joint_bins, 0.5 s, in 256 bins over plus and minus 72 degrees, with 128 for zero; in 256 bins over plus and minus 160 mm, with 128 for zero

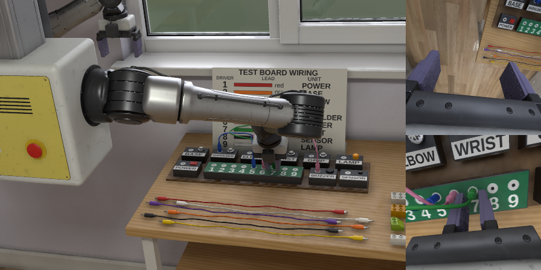R joints 53 68 -83 98 57 -49 40, 495 -439 61, 34 0 -94, 1 -100 0, 19. L joints 83 11 -64 91 83 -115 78, 506 -7 399, 0 0 -100, 0 -100 0, 94. Torso joints 491. Base. Camera -1072 -758 974, 85 28 -45, 27 -96 -9

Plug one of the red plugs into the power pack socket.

131 136 131 145 131 112 139 51 128 128 128 128 128 128 128 255 128 128 128 128
